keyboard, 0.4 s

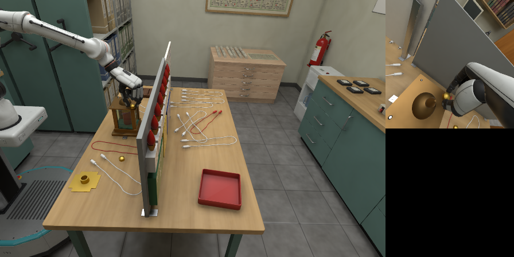R -273 560 997, -2 100 -9, 100 3 1, 10, tips 21 44 177, 22 86 179, 9 63 99, -14 58 88, -31 58 79. Base. Camera 753, 3 57 82, 100 -6 0

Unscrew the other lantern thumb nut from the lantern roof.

> x10 thumb -6 5 0 index 6 -3 -1
